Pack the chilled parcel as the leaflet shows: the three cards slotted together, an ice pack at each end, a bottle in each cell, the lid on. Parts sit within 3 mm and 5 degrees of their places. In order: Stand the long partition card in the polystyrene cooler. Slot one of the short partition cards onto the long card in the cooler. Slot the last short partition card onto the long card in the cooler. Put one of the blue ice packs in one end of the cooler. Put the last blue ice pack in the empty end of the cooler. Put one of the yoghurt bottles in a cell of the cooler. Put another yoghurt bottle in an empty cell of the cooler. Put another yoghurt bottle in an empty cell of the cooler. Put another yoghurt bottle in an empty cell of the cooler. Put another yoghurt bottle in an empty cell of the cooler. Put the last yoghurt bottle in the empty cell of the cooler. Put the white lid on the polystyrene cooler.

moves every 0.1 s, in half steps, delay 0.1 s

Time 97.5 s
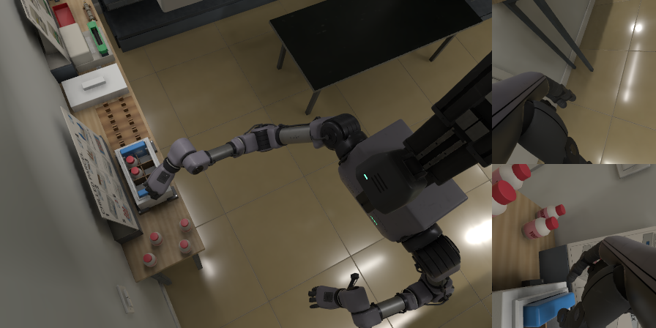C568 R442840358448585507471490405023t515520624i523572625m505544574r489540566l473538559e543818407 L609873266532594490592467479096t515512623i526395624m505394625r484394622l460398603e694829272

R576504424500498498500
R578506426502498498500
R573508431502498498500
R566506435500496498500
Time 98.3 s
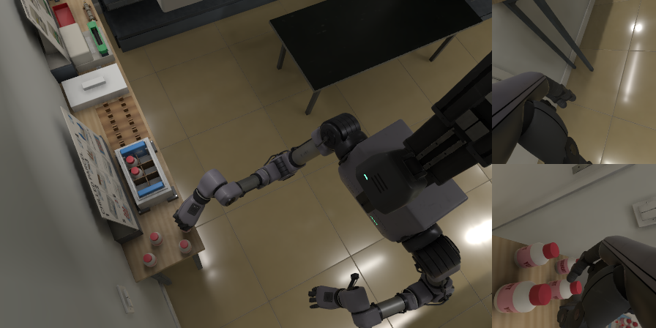C568 R469844332450586506473491404023t515520624i523572625m505544574r489540566l473538559e564834384 L609873266532594490592467479096t515512623i526395624m505394625r484394622l460398603e694829272

hold
hold
hold
R498522500
R498542500502498500500
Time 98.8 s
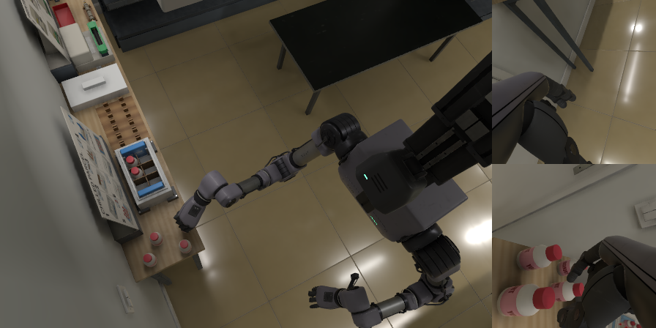C568 R469844331450587506473491404023t515520624i523572625m505544574r489540566l473538559e565835383 L609873266531594490592467479096t515512623i526395624m505394625r484394622l460398603e694829272

R500548502
R500540500
R500524500
hold
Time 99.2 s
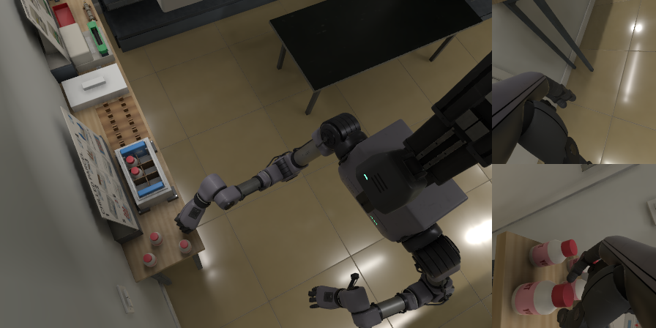C568 R469854331451587506474492404023t515520624i523572625m505544574r489540566l473538559e567835383 L609873266531594490592467479096t515512623i526395624m505394625r484394622l460398603e694829272

hold
hold
Rt501502500i500497500
Rt501504500i500496500
Ri499496500
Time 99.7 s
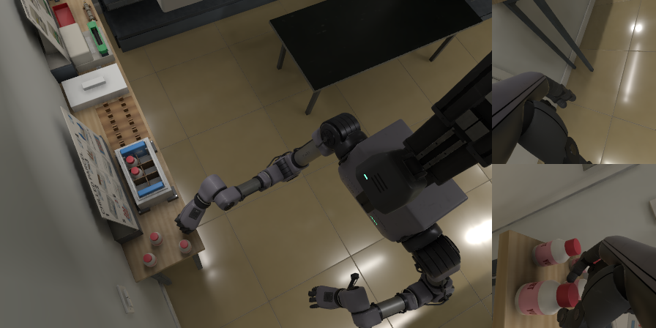C568 R469855332451587506474492404021t515521624i523570625m505544574r489540566l473538559e567836383 L609873266531594490592467479096t515512623i526395624m505394625r484394622l460398603e694829272

Rt500503500i500496500
Rt500503500i500496500
Ri500495500
Rt499500500i500499500
Rt500504499i500495498m500500499r500500499l500500499
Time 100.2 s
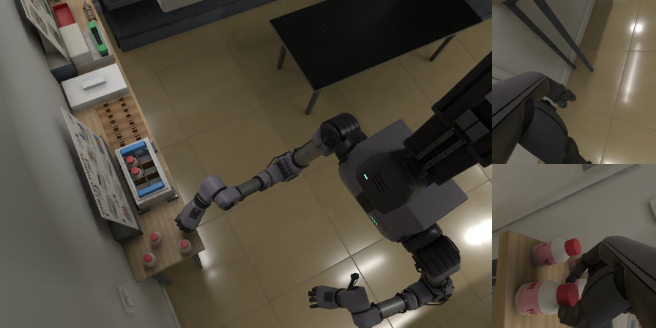C568 R469855332451587506474492404016t515524624i522566626m505544574r489540566l473538559e567836383 L609873266531594490592467479096t515512623i526395624m505394625r484394622l460398603e694829272

Rt501509498i500491497m500500497r500500497l500500497
Rt501511498i499490497
R497488503t501511498m500500497r500500497l500500498
R489466506500502500500i499490497m500500497r500500497l500500498
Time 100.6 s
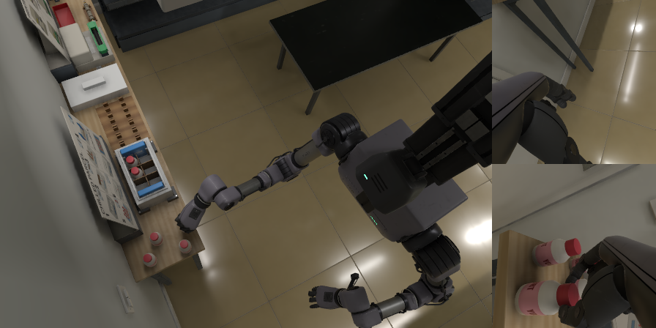C568 R469855332451587506474492404014t515525624i522565625m505544571r489540563l473538557e567835383 L609873266531594490592467479096t515512623i526395624m505394625r484394622l460398603e694829272

R479444515m500500497r500500497l500500498
R467424526500504500500t502510498m500500497r500500497l500500498
R459412536500506500500
R453408539500506500500m500500497r500501497l500501498
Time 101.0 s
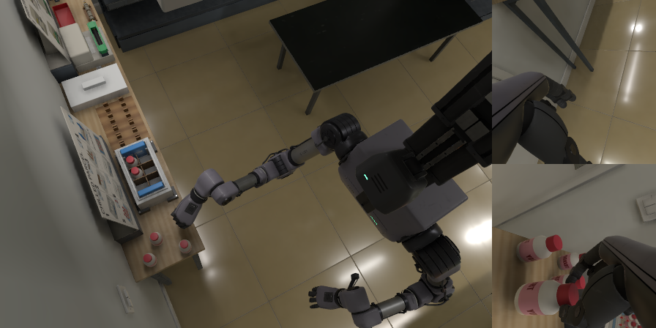C568 R465844335451587507472491404014t514526624i522565625m505544568r489540560l473538555e560833386 L610873266531594490592467479096t515512623i526395624m505394625r484394622l460398603e694829272

R446416544500508498500
R437426550500508498500m500500497l500501498
R429442558500510500500m500501498r500501499l500501498
R422460564500510502500
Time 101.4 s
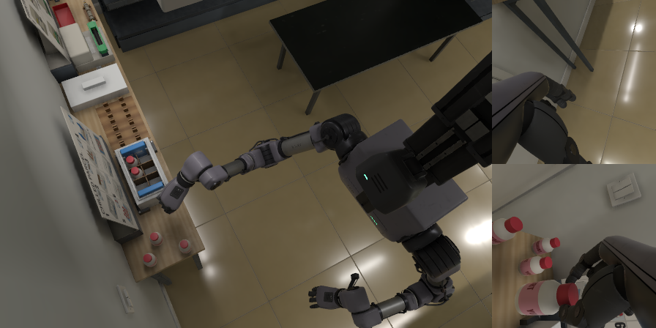C568 R451824347452587510466492406014t515526624i522565625m505544564r488541557l472539552e542820396 L609873266531594490592467479096t515512623i526395624m505394625r484394622l460398603e694829272

R418476567500510502500
R417490569500512500500m500500499r500501499
R420504566500512500500
R429516558500510502500
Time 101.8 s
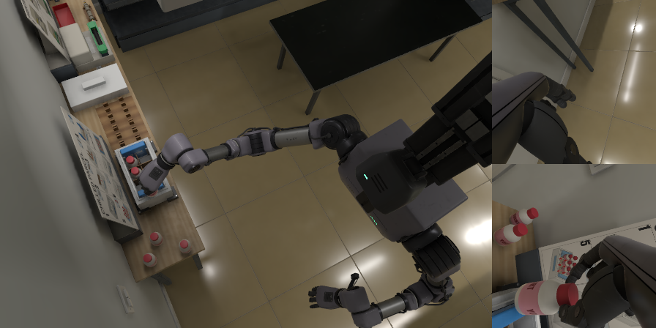C568 R435820360453587513459492409014t515526624i522565625m505545563r488542556l472540551e534812400 L609873266531594490592467479096t515512623i526395624m505394625r484394622l460398603e694829272

R448530542500508502500
R478540519
R497536503
R503520497
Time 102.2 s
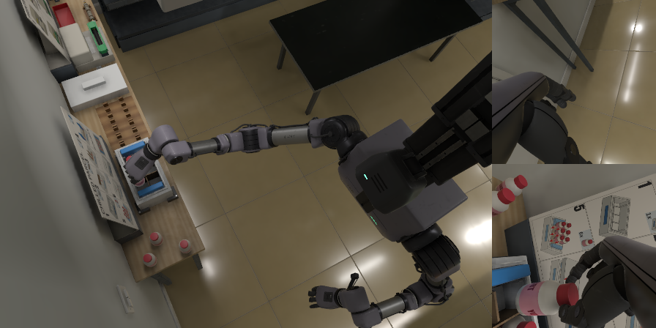C568 R424825369454587516454491412014t515526624i522565625m505545562r488542556l472540551e531808400 L609873266531594490592467479096t515512623i526395624m505394625r484394622l460398603e694829272

hold
hold
hold
R500514500498500502500
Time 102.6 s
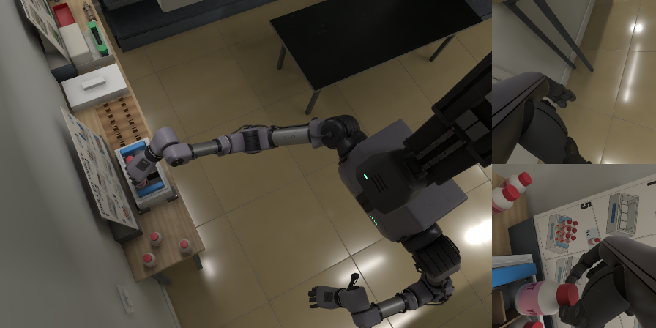C568 R424828369453587516454491412014t515526624i522565625m505545562r488542556l472540551e531809400 L609873266531594490592467479096t515512623i526395624m505394625r484394622l460398603e694829272

R500526500499500504500
R502532500
R502530500
R500538500
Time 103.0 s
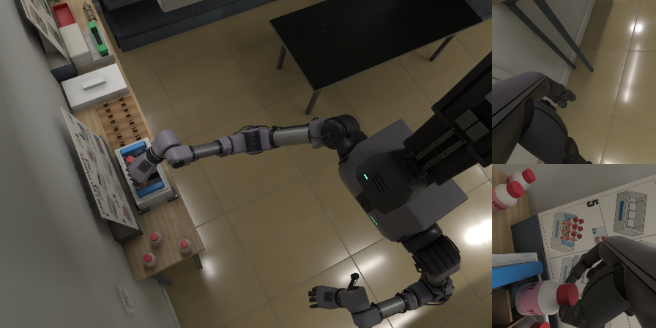C568 R424832369452586516454490412014t515526624i522565625m505545562r488542556l472540551e533811400 L610873266531594490592467479096t515512623i526395624m505394625r484394622l460398603e694829272

R500544500
R500548500
R500542500
R500532500
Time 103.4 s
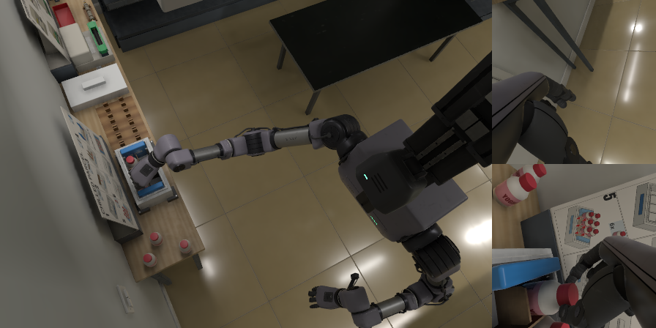C568 R424842369452586516454490412014t515526624i522565625m505545562r488542556l472540551e535813399 L609873266531594490592467479096t515512623i526395624m505394625r484394622l460398603e694829272

R500522500
R500510500
hold
hold
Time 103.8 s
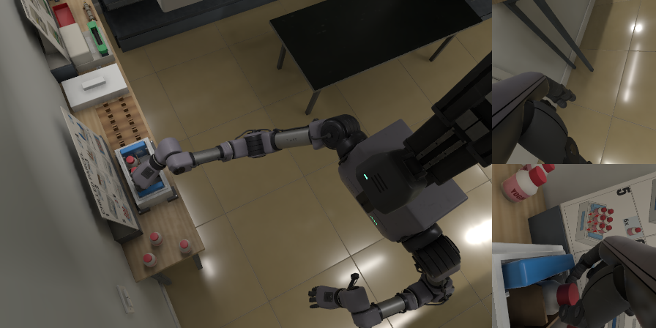C568 R424847369451586516454490412014t515526624i522565625m505545562r488542556l472540551e536814398 L609873266531594490592467479096t515512623i526395624m505394625r484394622l460398603e694829272

Rt501505499i499495499
Rt499500500i500499500
Rt500499500i500501500
hold
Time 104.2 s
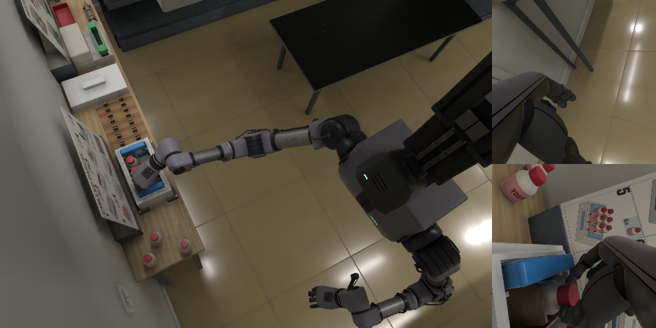C568 R424847369451586516454490412017t514524624i522567625m505545562r488542556l472540551e536814398 L609873266531594490592467479096t515512623i526395624m505394625r484394622l460398603e694829272

Rt500499500i500501500
Rt500499500i500501500
Rt500496500i500504500
hold
Rt500498500i500503500m500499504r500499504l500499503
Ri500503500
hold
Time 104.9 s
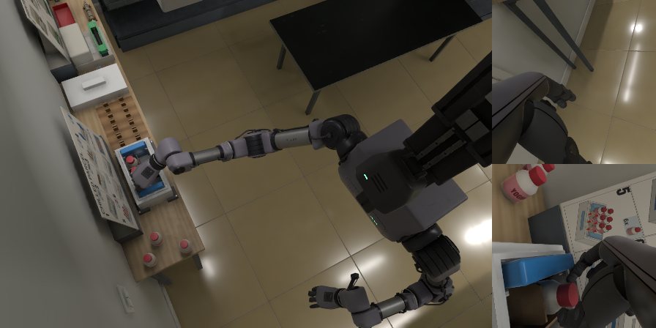C568 R424847369451586516454490412022t514521624i523570625m505544563r488542557l472539552e536814398 L609873266531594490592467479096t515512623i526395624m505394625r484394622l460398603e694829272

hold
R500490498
R501472496500498500500i500502500
R508464478500496500500t501500500i500501500m500500502r500499501l500499501
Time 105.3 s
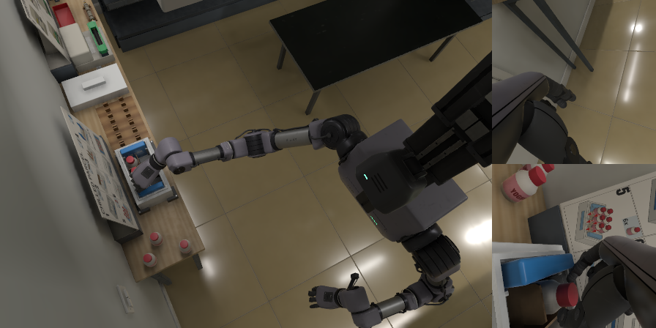C568 R424846369451586515454490412022t514521624i523572625m505544566r488541560l473539554e536814398 L609873266531594490592467479096t515512623i526395624m505394625r484394622l460398603e694829272

R518470449500494500500m500500505r500499504l500499503
R527482425500492500500m500500506r500499505l500499504
R530492410500490500500m500500505l500500504
R529498408502490500500r500500502
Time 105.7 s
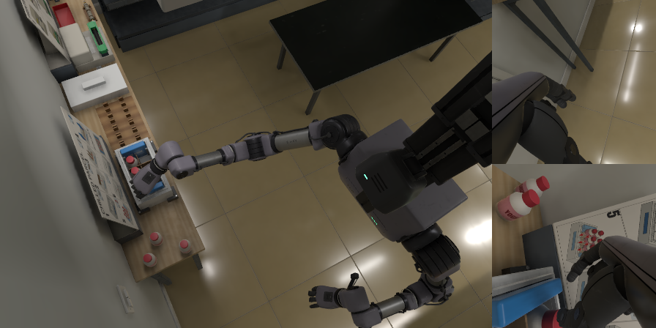C568 R428840359451586513458490410023t515521624i523573625m505543571r489540563l473538557e536816394 L609873266531594490592467479096t515512623i526395624m505394625r484394622l460398603e694829272

R533502405502490500500r500500501
R533506405500488500500m500500501r500500501
R533508405500488500500
R532508409500490500500
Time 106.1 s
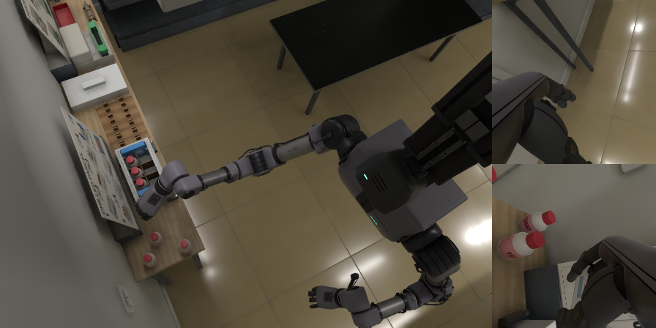C568 R434840338450586510466491406023t515521624i523573625m505543574r489540565l473538559e539819380 L609873266532594490592467479096t515512623i526395624m505394625r484394622l460398603e694829272

R529508416500490502500
R523512436500492502500
R514520460500496500500
R506520480
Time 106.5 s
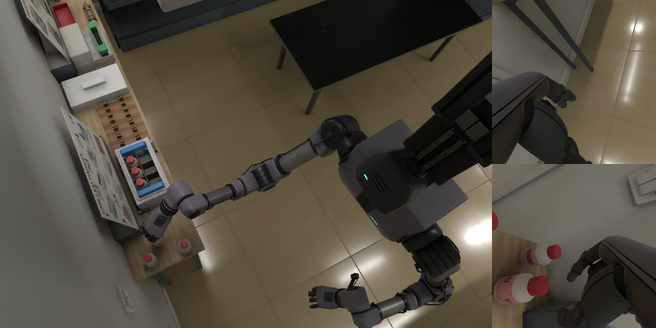C568 R441842320448585507473491404023t515521624i523573625m505543574r489540566l473538559e543821367 L609873266532594490592467479096t515512623i526395624m505394625r484394622l460398603e694829272

hold
hold
hold
hold
R500522500500498500500
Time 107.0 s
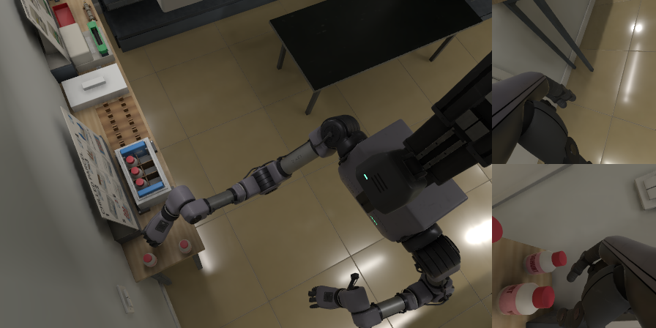C568 R441844318449585506473491404023t515521624i523573625m505543574r489540566l473538559e544821365 L609873266531594490592467479096t515512623i526395624m505394625r484394622l460398603e694829272

R500542500
R500546502
R500540500
R500524500
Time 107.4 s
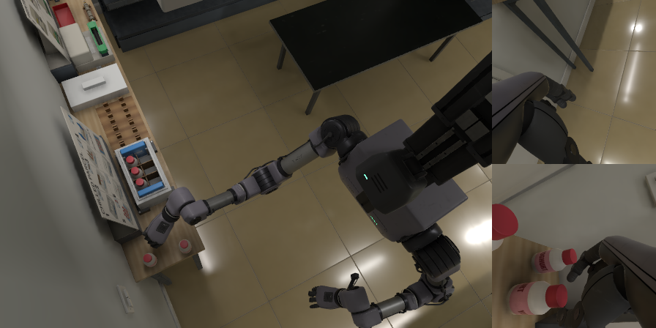C568 R441852318449586506474491404023t515521624i523573625m505543574r489540566l473538559e545822365 L609873266531594490592467479096t515512623i526395624m505394625r484394622l460398603e694829272

hold
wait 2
Rt500503500i500497500
Rt500504500i500496500
Rt500504500i500496500
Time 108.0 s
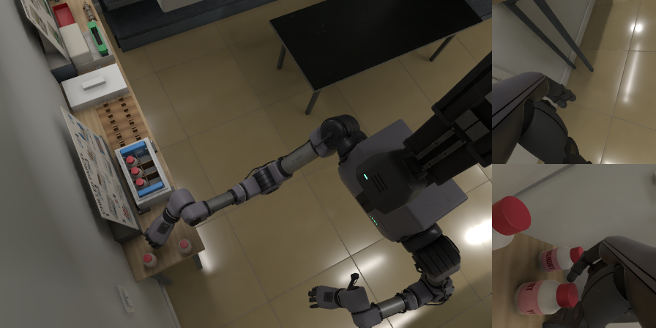C568 R441855318448586506474491404022t515521624i523572625m505543574r489540566l473538559e545822365 L609873266531594490592467479096t515512623i526395624m505394625r484394622l460398603e694829272

Rt500503500i500496500
Rt500503500i500496500
Rt500503500i500496500
Rt499500500i500499500
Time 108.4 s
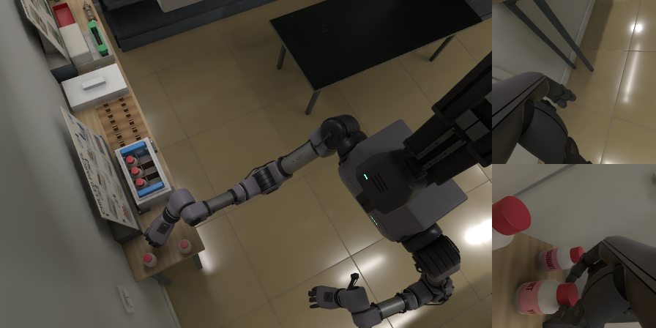C568 R441855318448585506474491404015t515525624i522567626m505543574r489540566l473538559e545822365 L609873266531594490592467479096t515512623i526395624m505394625r484394622l460398603e694829272

Rt500504499i499496499m500500499r500500499
Rt501509498i499492497m500500497r500500497l500500497
Rt501511498i499490497
R500490500m500500497r500500497
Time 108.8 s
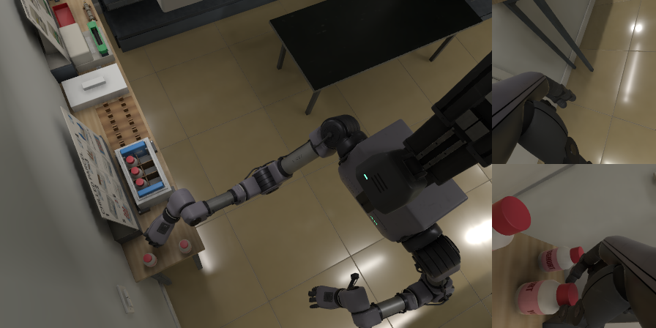C568 R441855318448586506474491404014t515526624i522565625m505543572r489540564l473538557e545822365 L609873266531594490592467479096t515512623i526395624m505394625r484394622l460398603e694829272

R499470504t502511498i499490498m500500497r500500497l500500498
R496444509i499490497m500500497l500500498
R495424515m500500497r500500497l500500498
R493410524
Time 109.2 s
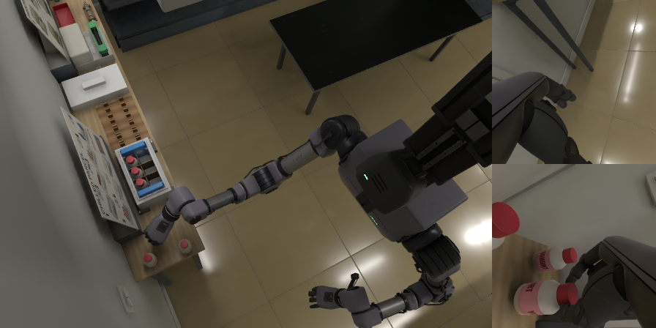C568 R441848319448585506474491404013t515526624i522565625m505544569r489540561l473538555e544821366 L609873266531594490592467479096t515512623i526395624m505394625r484394622l460398603e694829272

R492408530m500500497r500501497l500501498
R489414545
R487426564t502511497m500500497r500501498l500501498
R482446580502502498500
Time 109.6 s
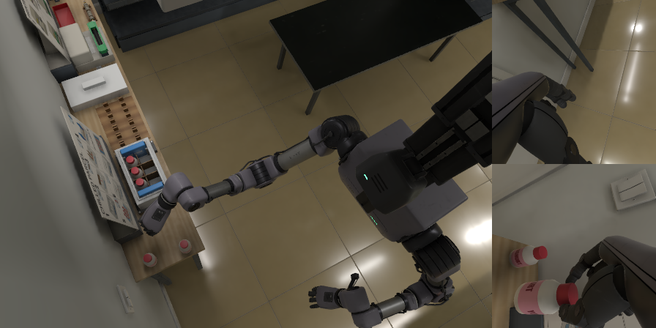C568 R439827328448585506474491404013t515526624i522565625m505544565r488541557l473539553e537817375 L609873266531594490592467479096t515512623i526395624m505394625r484394622l460398603e694829272

R481464590
R477478595500502500500m500501499r500502499l500501499
R479490601
R479498601500502500500
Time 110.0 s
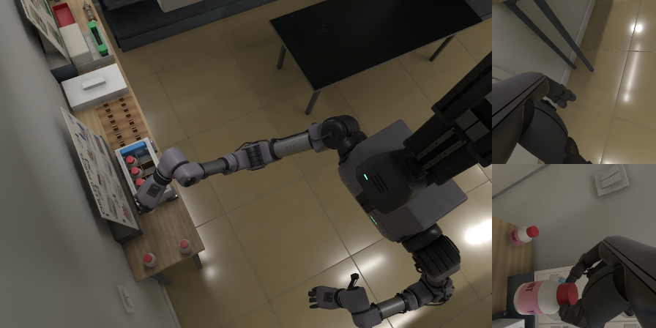C568 R435820348449585507472491404013t515526624i522565625m505544563r488543556l472540551e533812394 L609873266531594490592467479096t515512623i526395624m505394625r484394622l460398603e694829272

R478498599
R478500599500502500500
R478500599
R477502601500502500500
